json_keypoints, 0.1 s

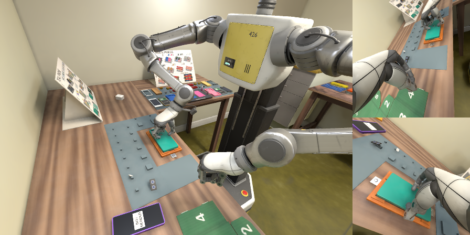R 464 -38 28, -1 0 -100, 100 -5 -1, 24, tips 15 21 122, 17 75 122, 7 47 75, -11 44 67. L 465 289 94, 1 0 -100, -64 77 -1, 0, tips 19 -44 122, 20 -58 123, 7 -48 73, -11 -45 65. Base. Camera 744 496 528, -45 -71 -54, -86 50 7
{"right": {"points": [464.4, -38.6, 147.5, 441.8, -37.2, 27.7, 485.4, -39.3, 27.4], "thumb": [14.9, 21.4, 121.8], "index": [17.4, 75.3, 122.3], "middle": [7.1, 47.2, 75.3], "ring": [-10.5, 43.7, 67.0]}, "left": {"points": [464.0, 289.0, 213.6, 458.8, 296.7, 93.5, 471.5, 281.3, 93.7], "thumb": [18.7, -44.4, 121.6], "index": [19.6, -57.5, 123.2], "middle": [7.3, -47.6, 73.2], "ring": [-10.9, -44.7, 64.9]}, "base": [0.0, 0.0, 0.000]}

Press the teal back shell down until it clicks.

{"right": {"points": [464.4, -39.5, 135.9, 441.6, -38.5, 16.1, 485.6, -40.8, 15.8], "thumb": [13.9, 22.4, 122.8], "index": [16.4, 79.3, 124.3], "middle": [7.1, 47.2, 72.9], "ring": [-10.5, 43.7, 64.0]}, "left": {"points": [465.1, 289.3, 213.2, 459.7, 296.9, 93.2, 472.4, 281.4, 93.3], "thumb": [18.7, -45.6, 120.8], "index": [20.2, -54.9, 122.2], "middle": [7.3, -47.7, 72.6], "ring": [-10.9, -44.7, 65.0]}, "base": [0.0, 0.1, 0.000]}
